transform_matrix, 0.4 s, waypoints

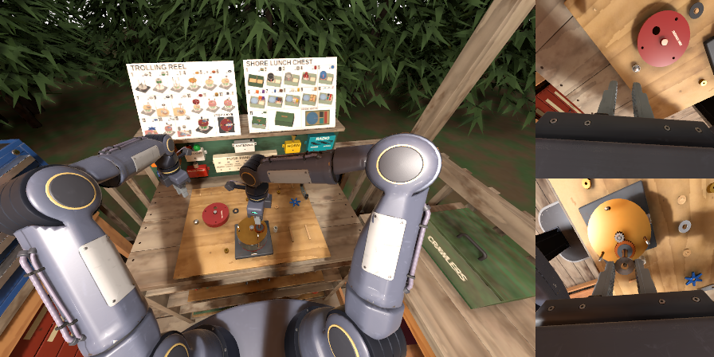R 415 -28 178, 0 0 -100, 97 -26 0, 28. L 565 263 184, 0 0 -100, -64 -77 0, 21. Base. Camera 55 -10 723, 71 -10 -70, -14 -99 0
right matrix: 0.257 0.966 -0.001 0.415 0.966 -0.257 -0.004 -0.028 -0.004 0.000 -1.000 0.178; gripper: 0.028
left matrix: 0.765 -0.644 0.000 0.565 -0.644 -0.765 0.002 0.263 -0.002 -0.002 -1.000 0.184; gripper: 0.021
base: 0.000 0.000 0.000

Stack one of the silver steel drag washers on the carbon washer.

right matrix: 0.257 0.966 0.000 0.415 0.966 -0.257 -0.004 -0.027 -0.004 0.001 -1.000 0.168; gripper: 0.000
left matrix: 0.765 -0.644 0.000 0.565 -0.644 -0.765 0.003 0.263 -0.002 -0.002 -1.000 0.184
